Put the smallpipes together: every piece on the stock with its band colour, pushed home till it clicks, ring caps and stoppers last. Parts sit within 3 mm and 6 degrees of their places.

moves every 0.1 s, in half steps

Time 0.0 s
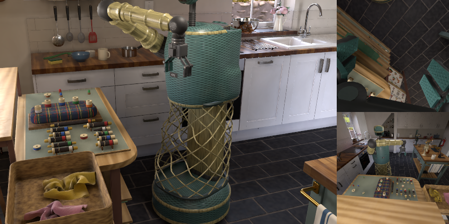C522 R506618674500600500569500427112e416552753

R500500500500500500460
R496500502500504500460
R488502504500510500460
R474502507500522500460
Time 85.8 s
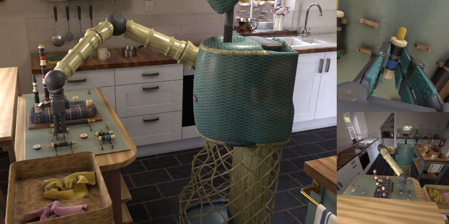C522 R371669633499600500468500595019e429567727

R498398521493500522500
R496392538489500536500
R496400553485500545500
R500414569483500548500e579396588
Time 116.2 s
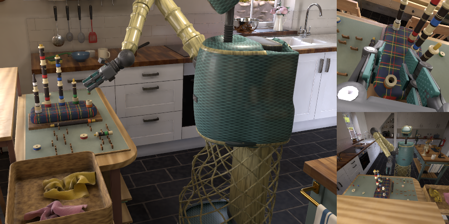C522 R396636688420556478474500597038e476526786

R536500423511502462500e504452414
R533510424511502462500e510446394
R533514428510500466500
R529518438507500471500
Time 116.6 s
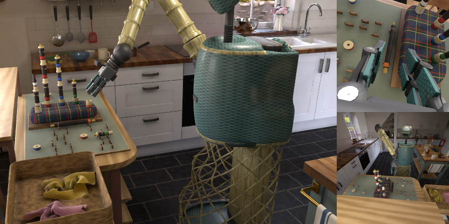C522 R403638671437576484474499597038e477515764

R525524447506500473500
R523528450506500473500
R524534442508500469500e458518451
R529544426510500463500e430542457
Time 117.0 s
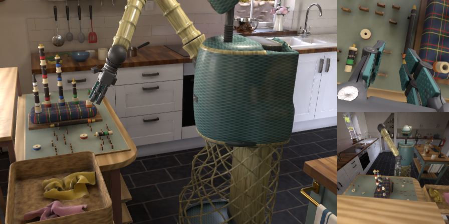C522 R409645658456589489474499597038e473514749

R534554415511500457500e412564456
R538560410512498453500
R539562415512494453500
R533558431511492462500
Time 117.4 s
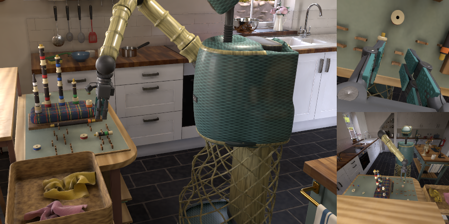C522 R417658639488599497471499596038e453530737

R522544455507492471500
R515528477504494483500
R507514490501498491500
hold
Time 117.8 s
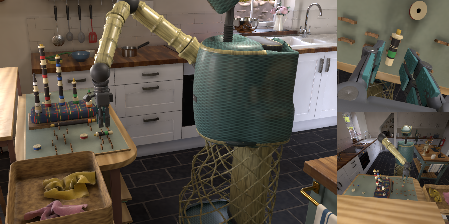C522 R420663634500600500468500595038e444541732

R500500500500500500500
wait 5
R500500500
hold
hold
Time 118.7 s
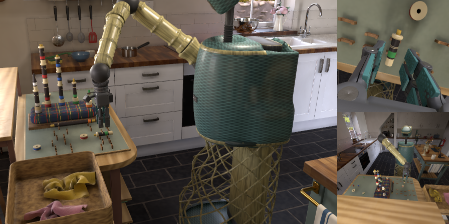C522 R419664634500600500468500595038e444541732

R500516500
R500534500
R500544500
R502544501
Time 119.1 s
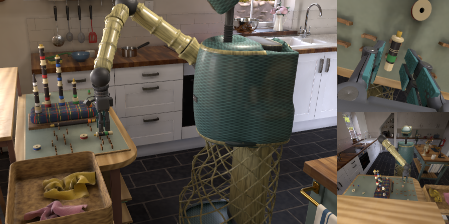C522 R419670634500600500468500595038e442543730

R502536501
R500524500
R500512500
hold
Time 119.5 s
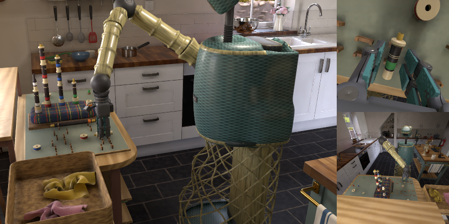C522 R419676635500600500468500595038e441546728

hold
hold
R501500498500500500462
hold
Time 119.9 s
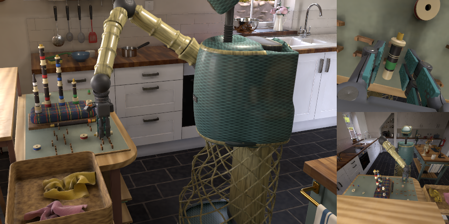C522 R419676635500600500468500595037e441546728

hold
hold
hold
hold
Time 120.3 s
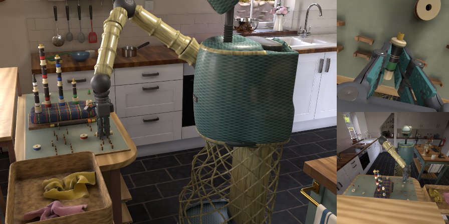C522 R419676635500600500468500595017e441546728

R500482500
R499460502
R495428508502506511500
R487406516506512523500
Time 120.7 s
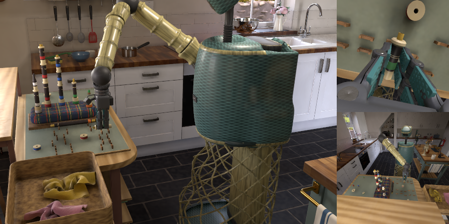C522 R418664636494600501471497596017e445540730

R483404522509518534500e590396480
R480416530509522542500e606392459
R471428541511522545500
R467438550511522545500
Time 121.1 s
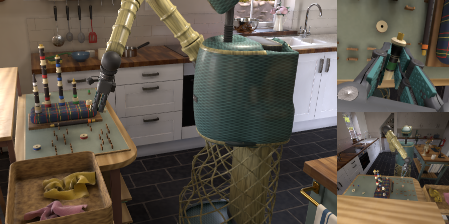C522 R413646644465593511489485598017e466518724

R464446558511524545500
R461452563510524547500
R458456568511524548500
R457460570511524548500
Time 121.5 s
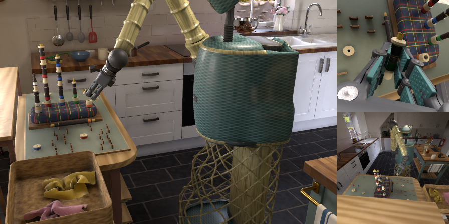C522 R404636658438575525514479597017e487506710

R457462572512524547500
R457460572511524545500e529500449
R457460572510522547500e488510485
R456464574510522547500e476516486
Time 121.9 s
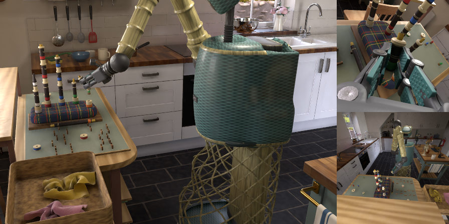C522 R395627674423548542538481591017e495504700

R456464574510524547500e467522485
R458462568511524548500e458526484
R452470574511524545500
R445480576510522543500e444540475
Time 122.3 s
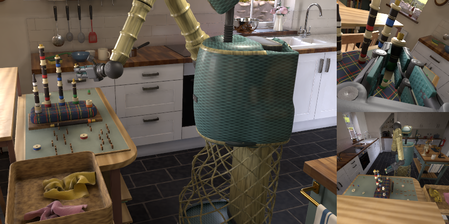C522 R385619690421517558558492581017e487509696

R445494565509516534500e427544505
R450508554507512526500e432542505
R462514540503508517500e454534494
R475512524503504509500
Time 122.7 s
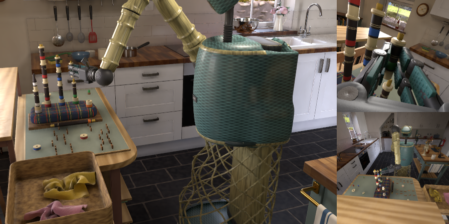C522 R375620701424502565565499576017e475517696

R486506515502504504500
R492506509501502503500
R495504504
hold
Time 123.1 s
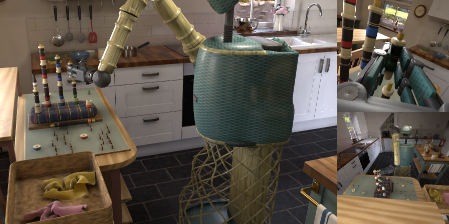C522 R373621703425500566566500575017e472519696

hold
hold
R506502506
R512504508
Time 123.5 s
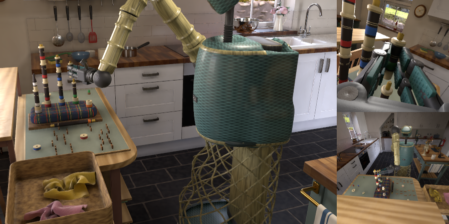C522 R374621703425500566566500575017e472519696

R512504508
R508506505
R505510503
R502514501
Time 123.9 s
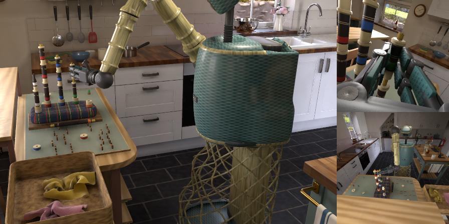C522 R375623704425500566566500575017e472519696

R500516500
R500518500
R500518500
R501518498499500497500
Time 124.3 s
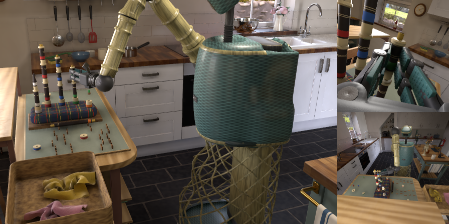C522 R375627704425499566566500575017e469522695

R501520498
R500524500498500496500
R500518500
R500518500
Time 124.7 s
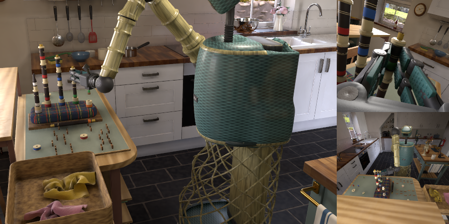C522 R375628704425499566566500575017e468523695

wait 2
R499508502498500496500
R499500502499500497500
R500498500
hold
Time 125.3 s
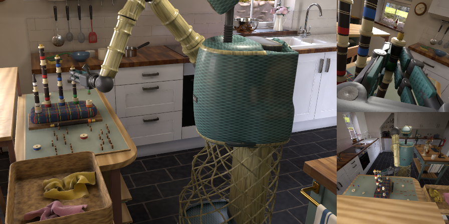C522 R375628704425500566566500575017e468522695

hold
R500498500500500500513
hold
hold
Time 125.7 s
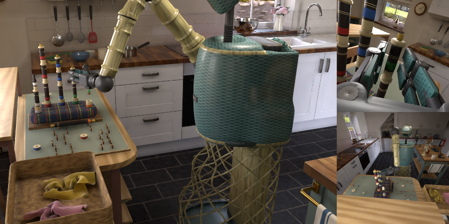C522 R375628704425500566566500575030e468522695

hold
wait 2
R515498488501500498500
R527496477499498494500
R534490470496490481500e539462521
